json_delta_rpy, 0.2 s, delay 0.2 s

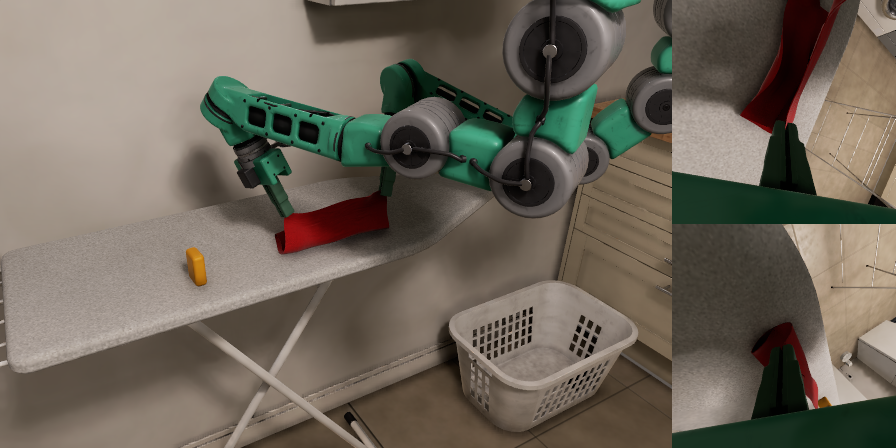R 392 94 943, -17 38 -91, -87 38 32, 2. L 454 299 950, -32 -27 -91, -95 10 31, 2. Base. Camera -310 908 1453, 64 -61 -47, -69 -72 0

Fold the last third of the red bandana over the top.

{"right": {"position": {"x": 4.6, "y": -2.0, "z": -3.8}, "rotation": {"roll": 0.3, "pitch": 4.1, "yaw": -1.0}, "grip": 0.00}, "left": {"position": {"x": 5.2, "y": -1.9, "z": -5.4}, "rotation": {"roll": 1.3, "pitch": 3.4, "yaw": 1.3}, "grip": 0.00}}
